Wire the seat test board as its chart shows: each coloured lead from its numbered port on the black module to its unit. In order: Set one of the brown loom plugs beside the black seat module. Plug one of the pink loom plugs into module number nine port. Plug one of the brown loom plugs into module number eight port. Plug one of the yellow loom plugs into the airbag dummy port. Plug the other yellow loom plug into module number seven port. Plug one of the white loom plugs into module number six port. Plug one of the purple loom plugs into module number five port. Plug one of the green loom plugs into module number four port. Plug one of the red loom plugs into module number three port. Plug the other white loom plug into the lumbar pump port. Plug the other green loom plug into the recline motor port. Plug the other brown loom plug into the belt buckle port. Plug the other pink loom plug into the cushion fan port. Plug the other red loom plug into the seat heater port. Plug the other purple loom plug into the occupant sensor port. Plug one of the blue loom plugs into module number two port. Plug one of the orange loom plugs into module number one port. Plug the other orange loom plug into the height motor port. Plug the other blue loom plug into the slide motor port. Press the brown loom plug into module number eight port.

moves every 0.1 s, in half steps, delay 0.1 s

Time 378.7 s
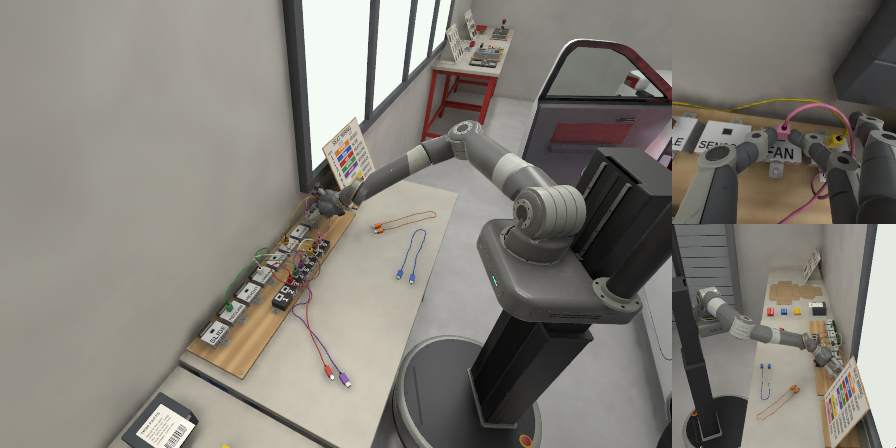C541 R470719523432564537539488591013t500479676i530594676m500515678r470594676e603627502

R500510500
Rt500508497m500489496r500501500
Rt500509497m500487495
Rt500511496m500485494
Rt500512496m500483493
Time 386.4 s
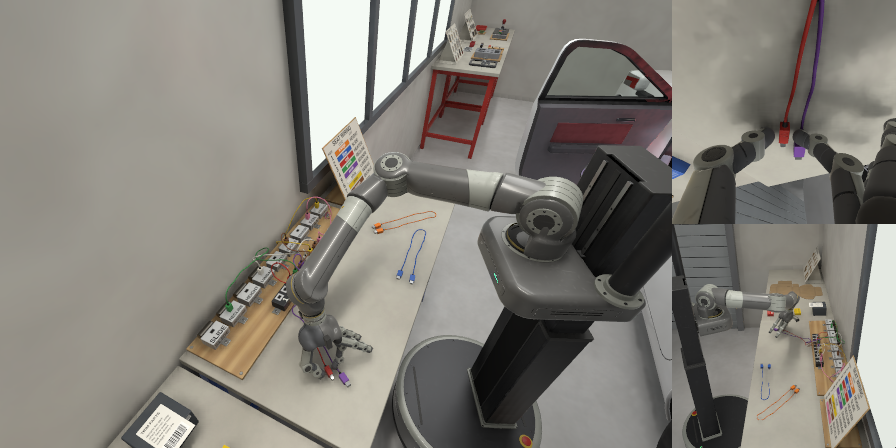C541 R491732365517595473585500553024t500475676i530624657m500522678r470625657e538629454

R489490493e497506493
R488490492e494500489
R488492492
R487492493
R487494493
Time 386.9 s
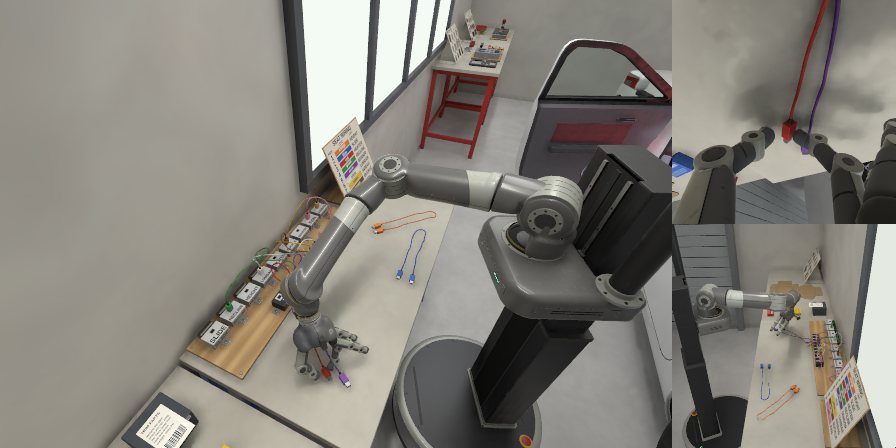C541 R488730363517595473585500553024t500475676i530624657m500522678r470625657e537629452

R485498491
R484500490
R485500491
R492492496495498497500
R498482501489496493500
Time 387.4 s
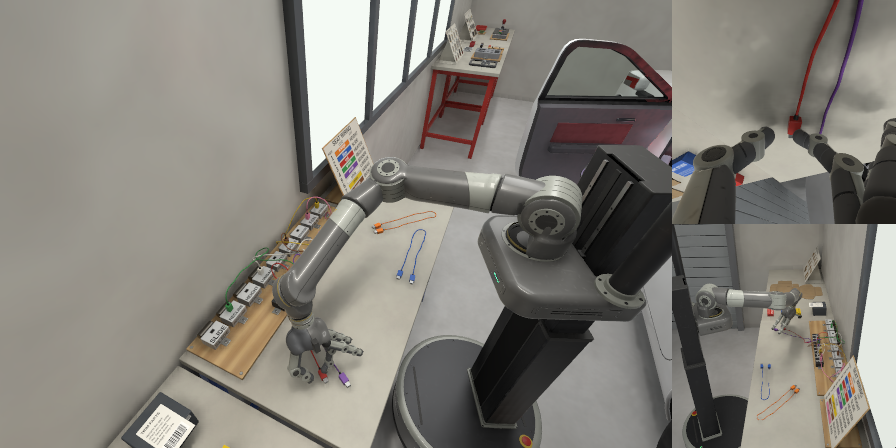C541 R484729360518594472585500553024t500475676i530624657m500522678r470625657e535630448

R502480509481490487500
R507482515475486482500
R509488518472486479500
R511490517474486480500
R510492512479488484500
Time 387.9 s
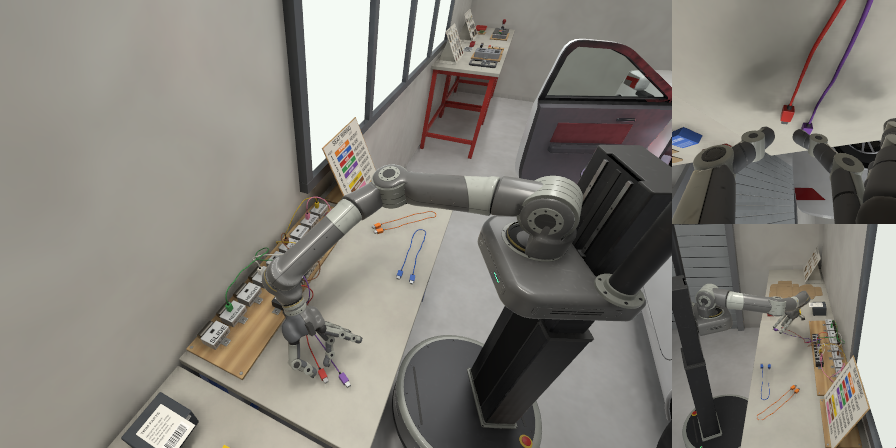C541 R486724363535583457579499562024t500475676i530624657m500522678r470625657e537637450

R508496509484490487500
R504498505
hold
hold
hold
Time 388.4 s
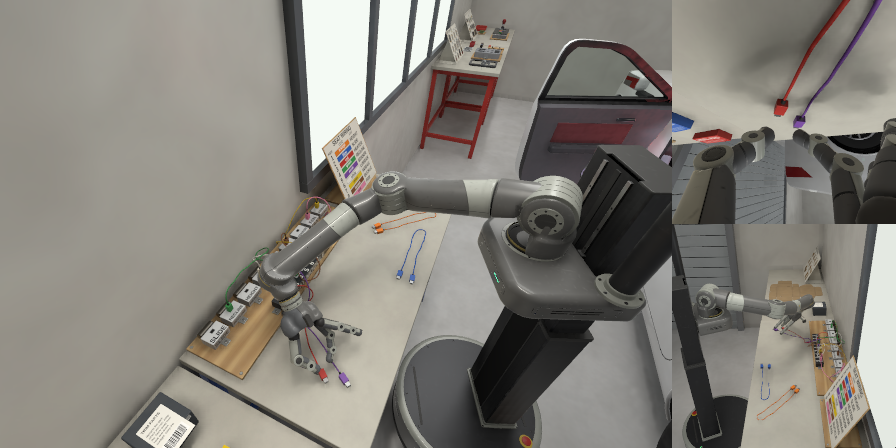C541 R488723365543576451575500566024t500475676i530624657m500522678r470625657e538642449

hold
R498510501
R498522501500502500500e504522499
R498530501500504500500e504526499
R498532501500504500500
R500528500
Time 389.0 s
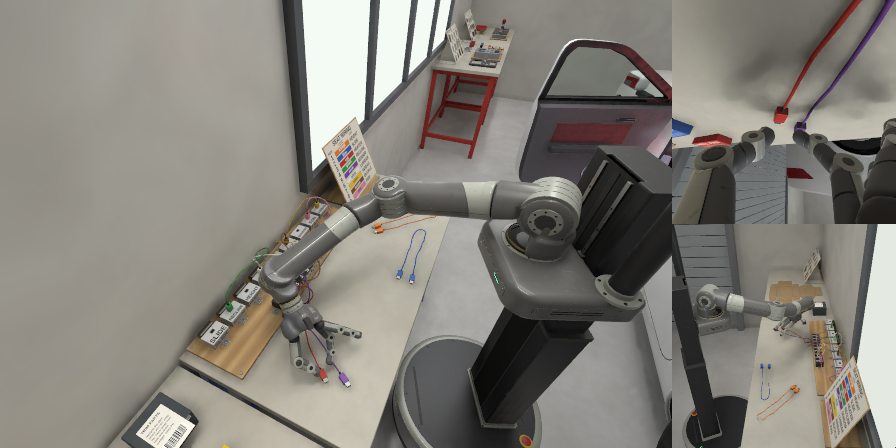C541 R487727365542576451576500565024t500475676i530624657m500522678r470625657e538646449

R500526500500502500500
R500520500
R500512500
hold
hold
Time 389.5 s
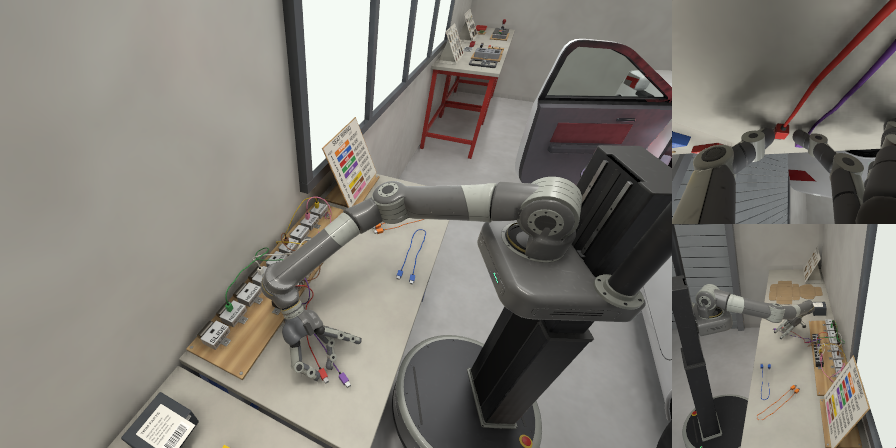C541 R487733365542576450577500564024t500475676i530624657m500522678r470625657e538649447

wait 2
Rt500505500m500494500
hold
Rt500505500m500494500
Rt500505500m500494500
R500502500t500503499i500499501m500494498r500499501
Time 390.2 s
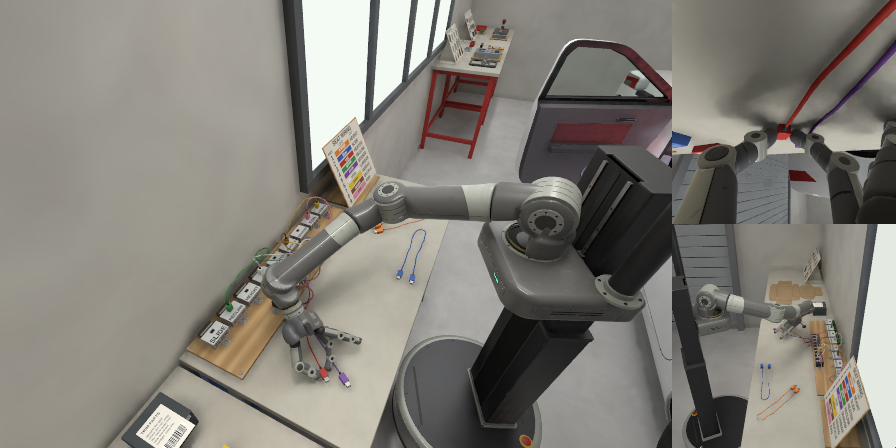C541 R487733365542576450577500564016t500479676i530624657m500518679r470625657e538649447

Rt500508497i500495504m500487494r500495504
Rt500512494i500493506m500480490r500493506
Rt500513494i500493506m500480490r500493506
Rt500515495i500492506m500480492r500492506
Rm500481492r500492506
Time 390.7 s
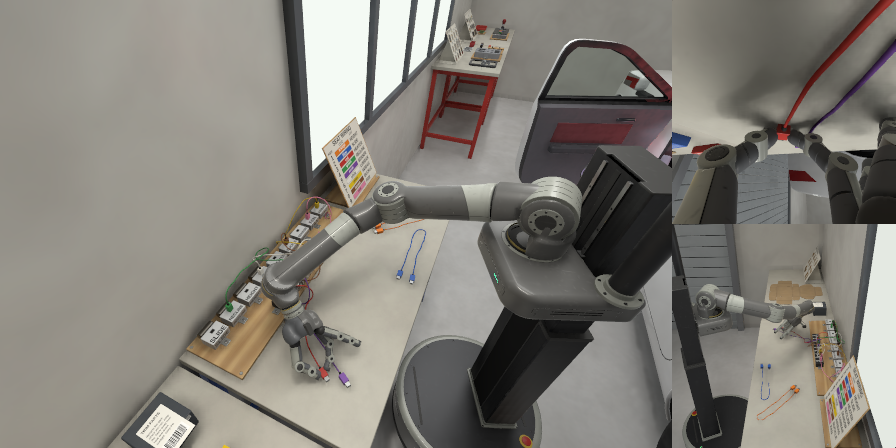C541 R487733365542576450577500564012t500479676i530621660m500515677r470619662e538649447

Rt500514495i500492506r500492506
Ri500492506r500492505
Rr500492505
R502488499
R500466497i500492506r500494503
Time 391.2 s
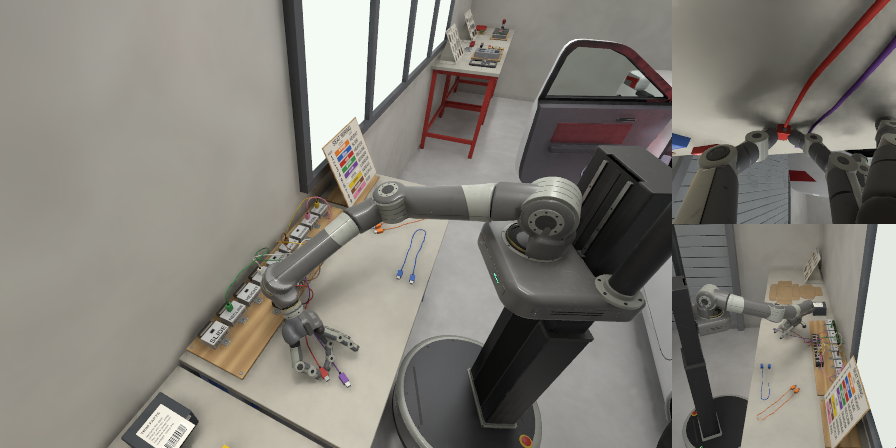C541 R487733365542576451577499564012t500480676i530617663m500515678r470606671e538648447

R507438515503498507500t500514494i500492505r500495503
R524416542513494516500t500510496i500492505m500487495r500495503
R538416569519492521500t500509497i500492505m500489496r500495502e540416588
R549432589520492522500t500510496i500492505m500487495r500498501
R554446598520492522500t500511496i500492504m500484494r500499500
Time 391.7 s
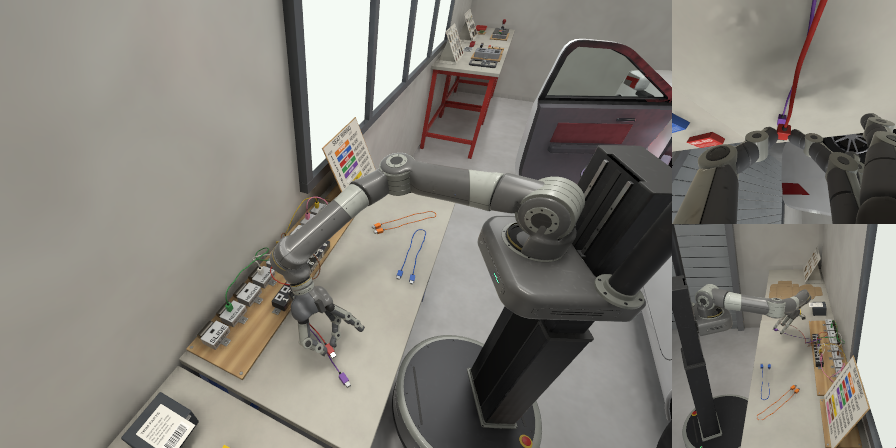C541 R493715376533586461574502567013t500480676i530605672m500516678r470598675e543633461

R556452604522492521500t500513495m500482493r500498501e570424580
R556452604523492522500t500514495i500496502m500480492r500498501e576428572
R553452604523490522500i500496502r500497501e584426566
R543454607523490522500t500514494e581432553
R527458612523492522500e582440544
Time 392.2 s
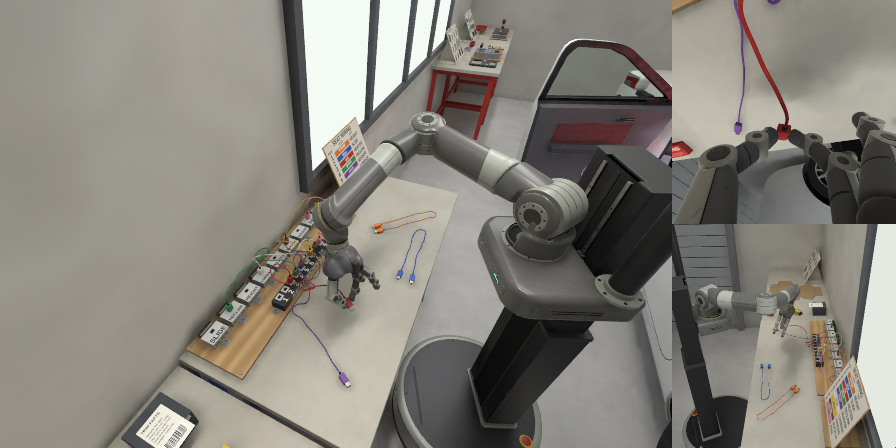C541 R507702405513597482568504573012t500480676i530596676m500515678r470595676e564612483

R503460616523492522500e573452533
R482466615525492521500e561466525
R468468613523492522500e555476520
R463470613523492522500e551486518
R450472607523492522500e537496514
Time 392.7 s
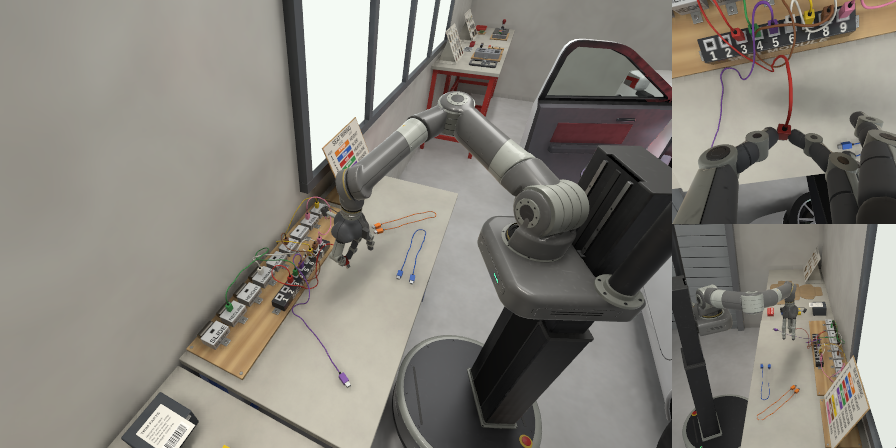C541 R504691438491600504562502579012t500480676i530595677m500516678r470594676e585601493

R433480595523494525500e520508509
R411490575523494525500e490520500
R394500547525492524500e460530491
R382508529526492525500e443536484
R377512517524492527500e434540476
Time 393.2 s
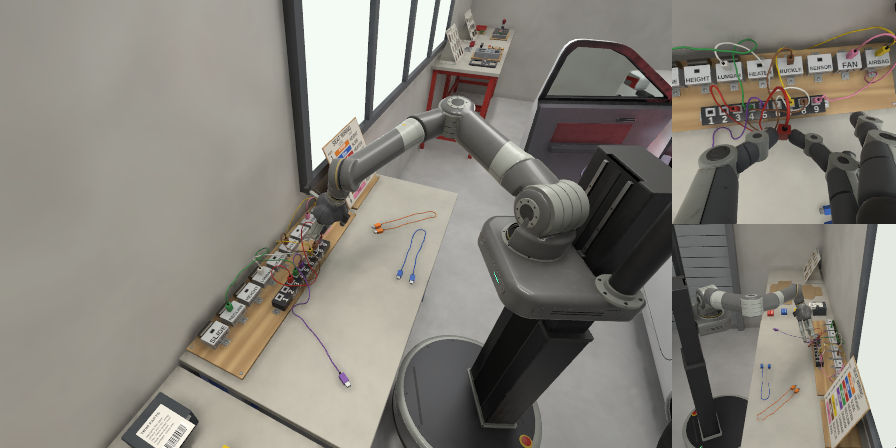C541 R481688459469592523555498583012t500480676i530595677m500516678r470594676e586604495

R376514513523492528500e433542472
R378518511523494528500e438548471
R388536511523492528500e442562470
R404566511524492527500e452574472
R431584510520494525500
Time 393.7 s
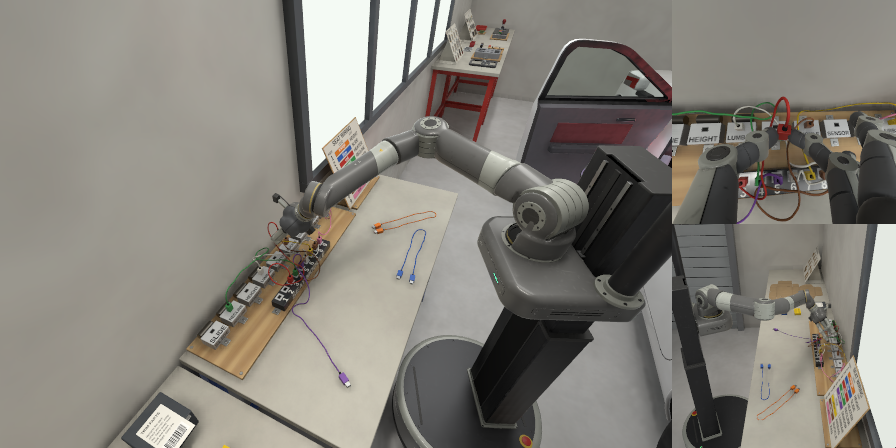C541 R450693463450578537551493586012t500480676i530595677m500516678r470594676e568617487

R463590505514494520500e482572484
R484576503507496512500e495564491
R493554501
R497532500
R499512498501500502500t500511496m500482493
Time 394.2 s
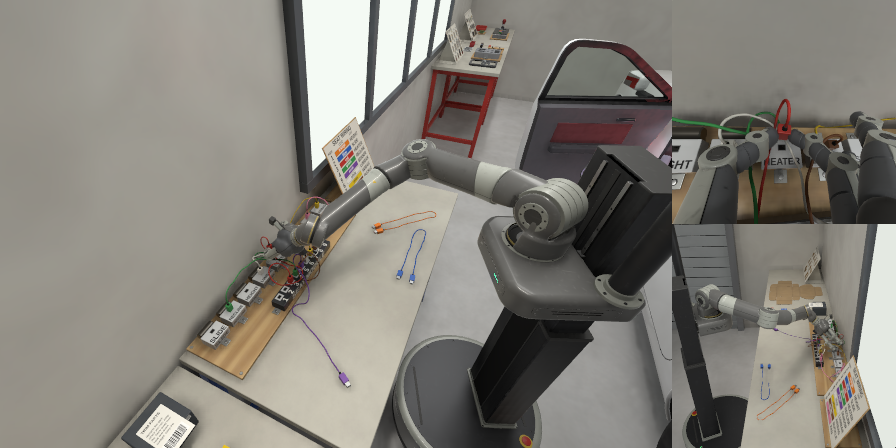C541 R439714466439566543549490587012t500480676i530595677m500516678r470594676e563633482

Rt500507498i500499500m500488496r500499500
Rt500506498m500490496
hold
Rr500501500
Ri500501500
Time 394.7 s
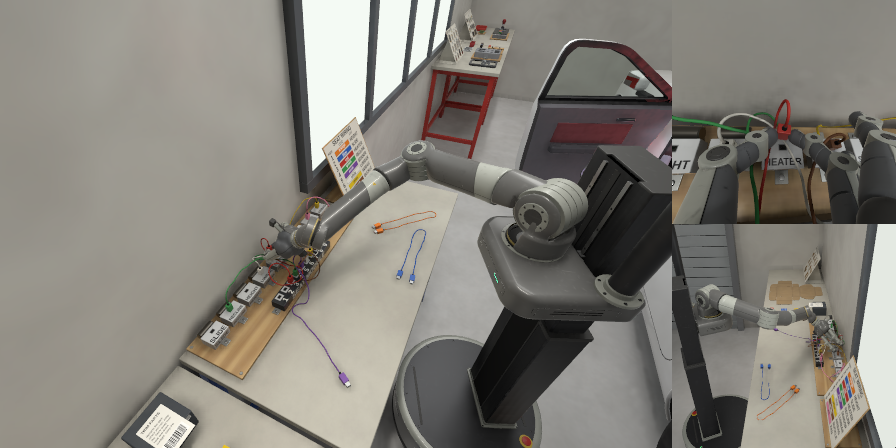C541 R439714465438566543549489587013t500480676i530594677m500516678r470593676e562634482

hold
hold
R506500495503488500500
R512500490505478503500
R520502489503480503500t500507497m500489496
R520506486501488502500t500509497m500487495
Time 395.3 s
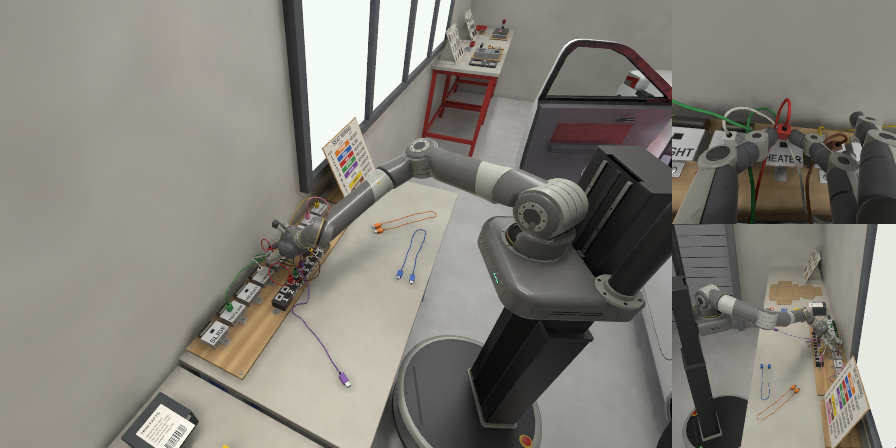C541 R441714464433564538540488591013t500480676i530595677m500516678r470595676e565633484

R512514490t500507497m500489496
R506518495t500507498m500490497e507516502
R504516502
R502510506
R500504513
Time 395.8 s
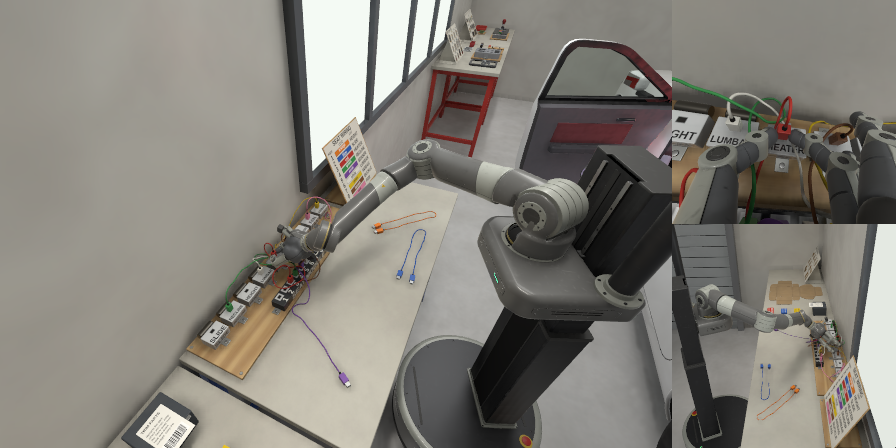C541 R444718463432564536537488592013t500480676i530595677m500516678r470595676e568635486

R499500518
R498500523500500500500
R498500523
R499500521
R502502519
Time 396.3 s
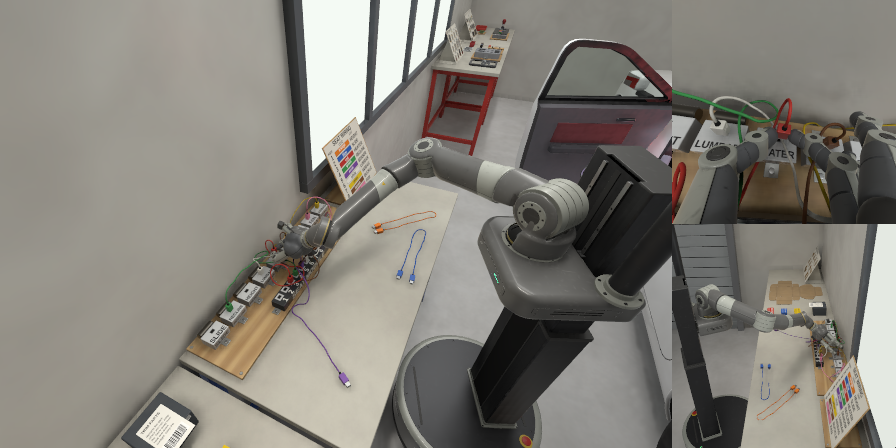C541 R443718468432564536537487592013t500480676i530595677m500516678r470595676e569634487

R503502513
R501500504
R498498488e499504498
R497496477e492510493
R496498480
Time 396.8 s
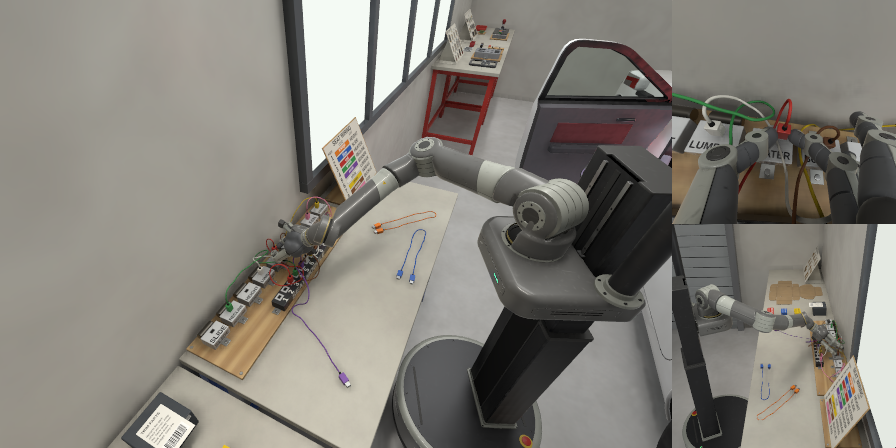C541 R443718468432564536537488592013t500480676i530595677m500516678r470595676e570634487

R497498487
R499498493
hold
R499500498
hold
hold
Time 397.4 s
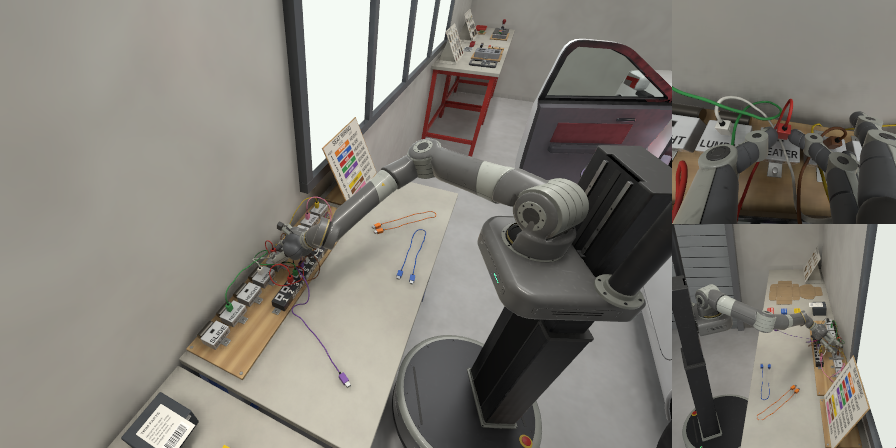C541 R443718466432564536537488592013t500480676i530595677m500516678r470595676e569635486

hold
R498492501499498498500
R500488503499498496500
R500490510500502497500
R500496513
R501500517499498498500
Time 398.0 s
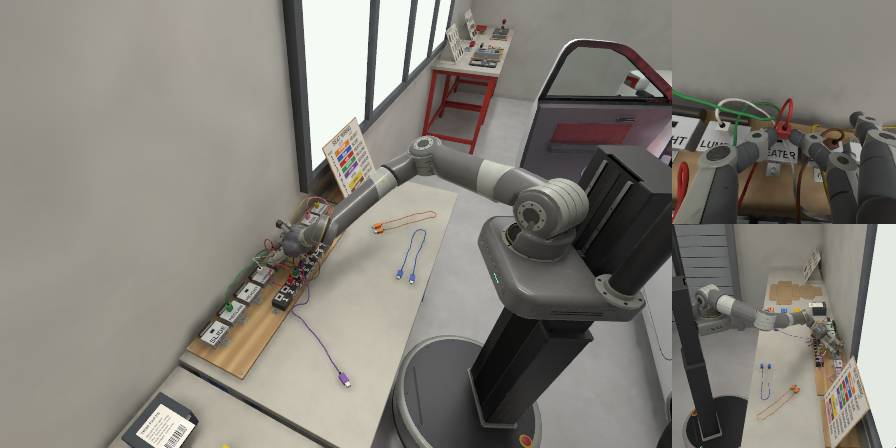C541 R443716467433565536537487592013t500480676i530595677m500516678r470595676e568633487

R504504520499492498500
R504508515500492500500
R505512506
R503510500
R502506499
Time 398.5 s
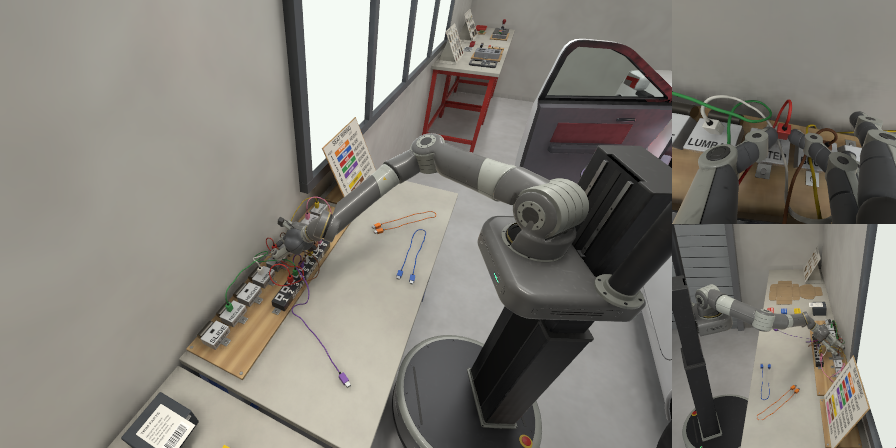C541 R443718470432566533533487594013t500480676i530595677m500516678r470595676e571632488

hold
Rt500508497m500488496
Rt500507497m500489496
Rt500508497m500487495
Rt500510496m500485494
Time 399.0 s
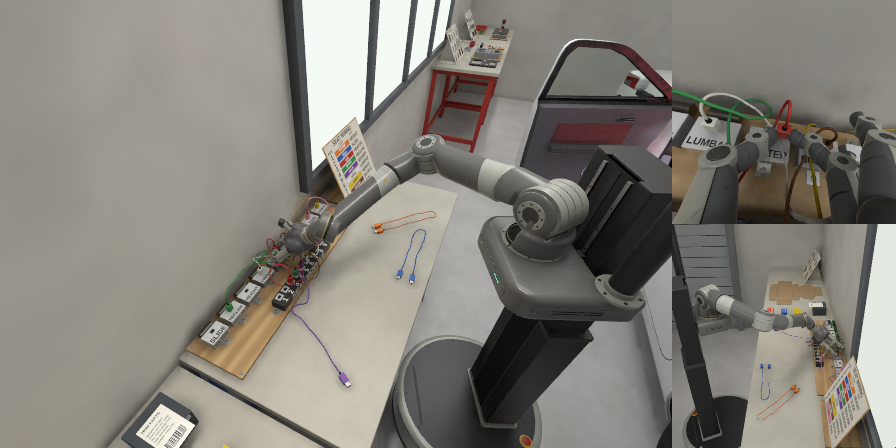C541 R444718470432565533533487593013t500480676i530595677m500516678r470595676e571632488

Rt500511496m500483493
Rt500512495m500481492
Rt500514495m500480491
R498500501m500479491
R500492503t500512495m500482492
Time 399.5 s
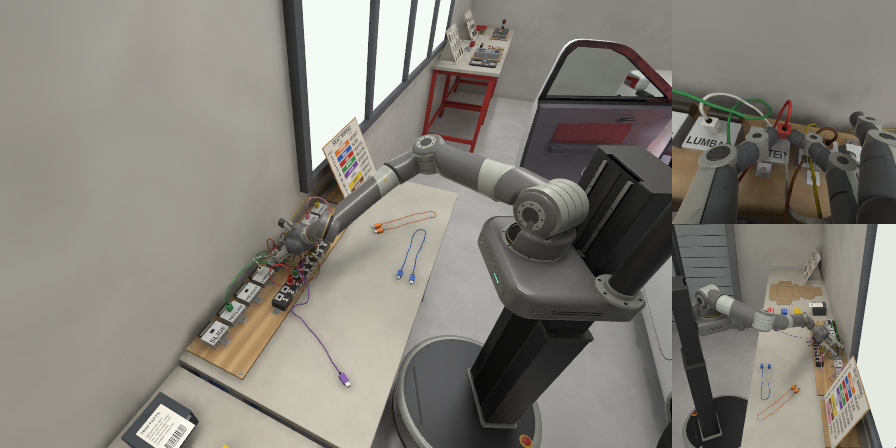C541 R444718470432565533533487593012t500480676i530595677m500515678r470595676e571632488

R498484504t500511496m500484494e505498503
R498474504t500507498i500499500m500490497r500499500e507490505
R500468503
R499460498
R500458490r500501500
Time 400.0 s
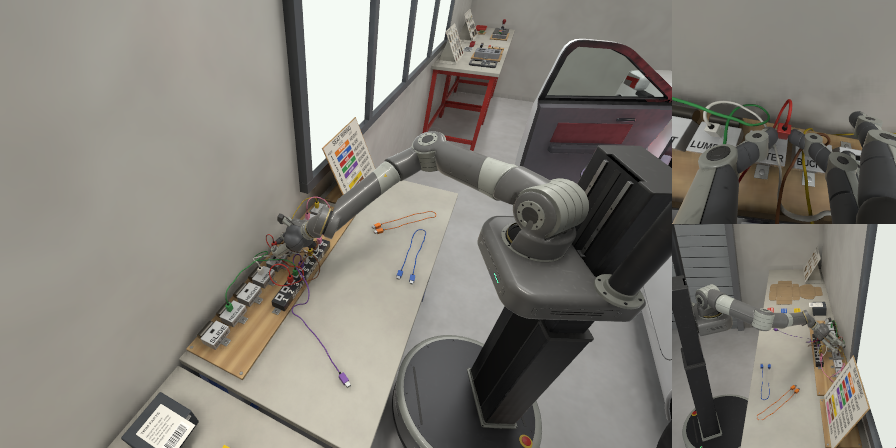C541 R443713471432565533533487594013t500480676i530594677m500516678r470594677e572629489

R500466477
R501476466e491490495
R500492459e489502493
R500506462e483512488
R498516476
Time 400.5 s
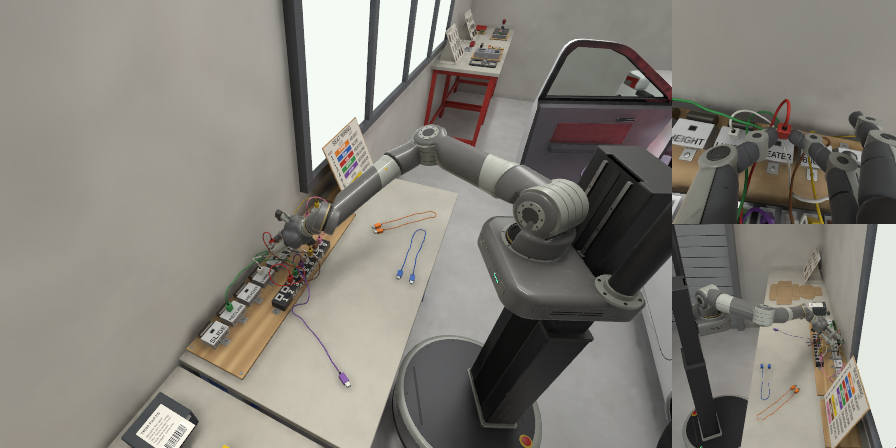C541 R444706464432566533533487594013t500480676i530594677m500516678r470595676e570625488

R498524491
R500530503
R499530511
R499528518
R499526518
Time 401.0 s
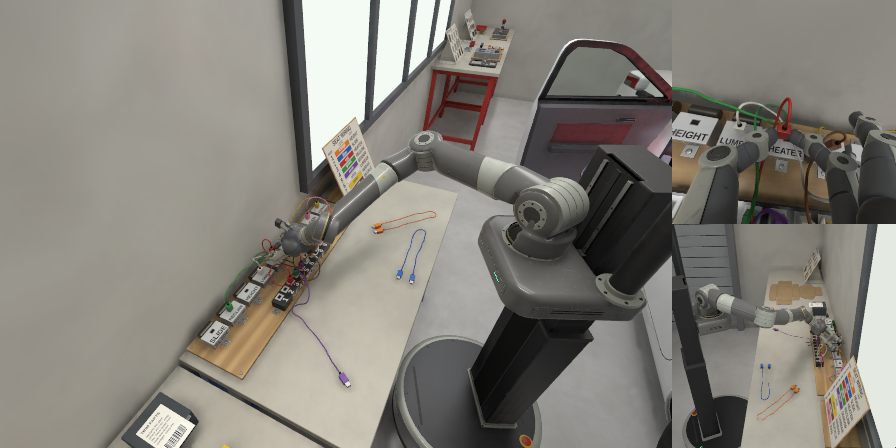C541 R443712462432566533533487593013t500480676i530594677m500516678r470595677e568629487

R500520516498502501500
R499514511500504500500e503518500
R499506506e499514498
Re500504500
hold
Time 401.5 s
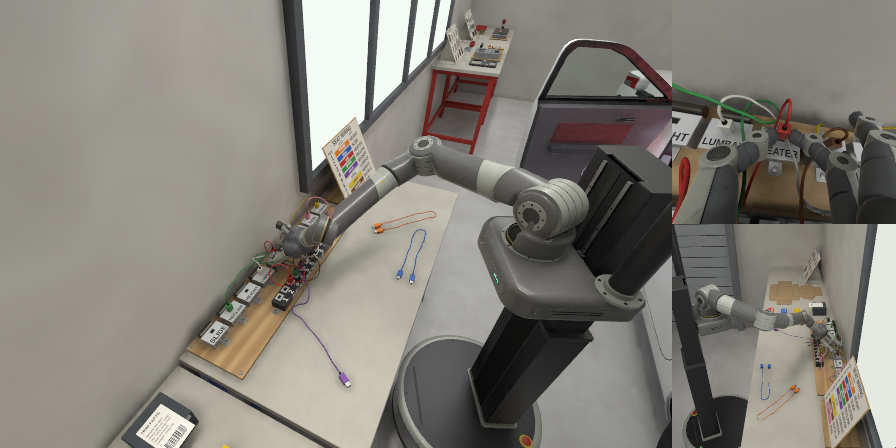C541 R443717466433566534535487593013t500480676i530594677m500516678r470595677e568633487

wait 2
R500500500
R500494503498502501500
R498482507497504500500
R499464508496504498500
R500448503
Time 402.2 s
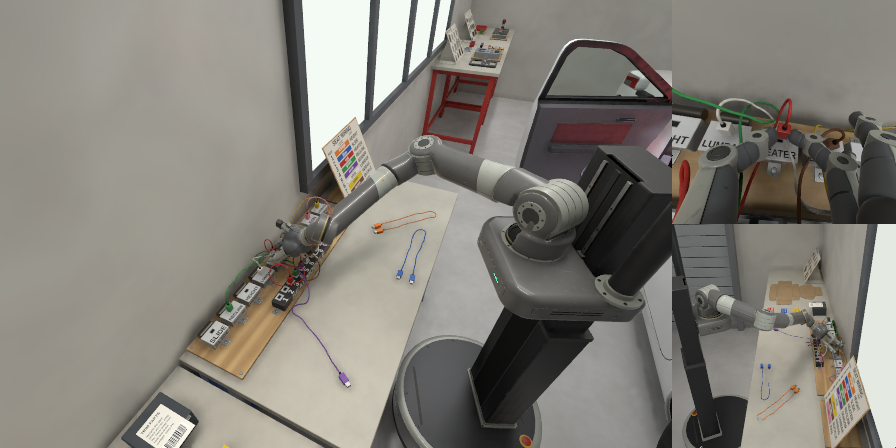C541 R443715466433566534536488592013t500480676i530594677m500516678r470595677e569632487

R501448489499496498500
R501462473500492500500e507476505
R498484463500492500500e500494500
R497508461e488512492
R498530468500498500500
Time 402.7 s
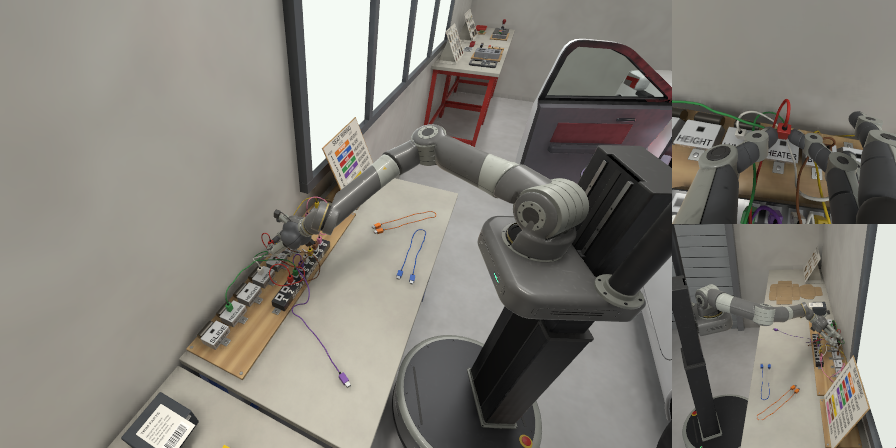C541 R443705462432567531533489594013t500480676i530594677m500516678r470595677e569624488

R499548483
R500552497
R501544504
R502530509
R503516516e509512505
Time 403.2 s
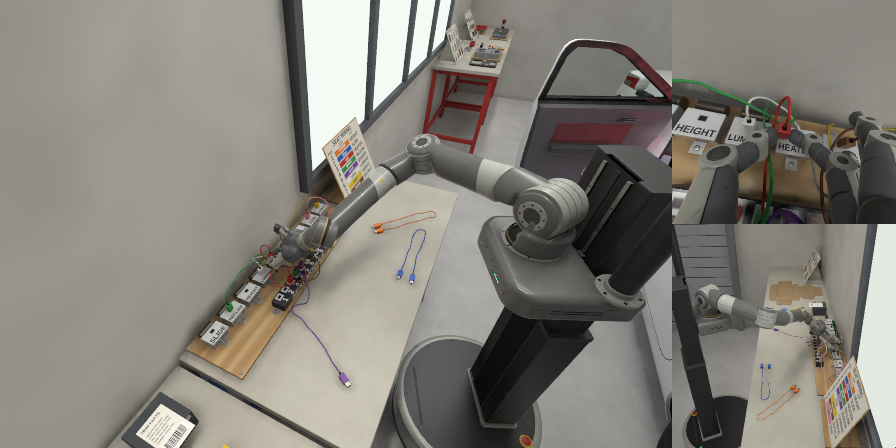C541 R442716458432567531532489594013t500480676i530594677m500516678r470595677e566631485

R502508524e511508507
R503504529t500508497i500501499m500488495e512500508
R501500527500504500500t500509496m500486494e511500507
R500498523500506500500t500511496i500502499m500484494
R500500513500506500500t500512496m500482493
